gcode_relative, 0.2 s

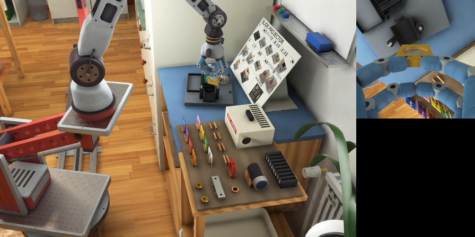R 732 211 170, 1 0 -100, 94 -33 1, 13, tips 18 -16 131, 18 13 131, -18 7 127, -18 -7 127. Base. Camera 821 -1080 924, -14 78 -61, 99 17 -1

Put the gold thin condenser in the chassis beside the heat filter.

G91 G1 X-8.0 Y55.1 Z15.2 A0.1 B-0.1 C13.0 S0.0
